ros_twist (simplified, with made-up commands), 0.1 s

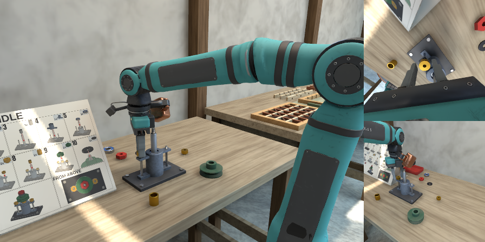R 473 172 111, 0 0 -100, 95 -31 0, 37. Base. Camera -325 541 489, 80 -52 -31, -55 -84 0

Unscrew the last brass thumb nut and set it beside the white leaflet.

twist: {linear: {x: 0.003, y: 0.001, z: 0.000}, angular: {x: -0.04, y: 0.01, z: -0.14}}
gripper: {position: 0.037}
cmd_vel: {linear: {x: 0.000, y: 0.000}, angular: {z: 0.00}}
